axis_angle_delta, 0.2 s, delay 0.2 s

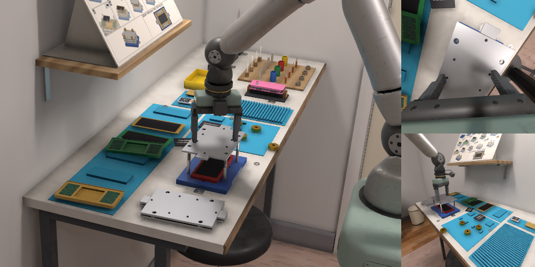R 500 -80 102, 0 0 -100, -87 -49 0, 95. Camera 67 1387 839, 28 -86 -43, -94 -33 5

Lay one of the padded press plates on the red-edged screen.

position: 0.0 0.0 -0.6; gripper: 9.1
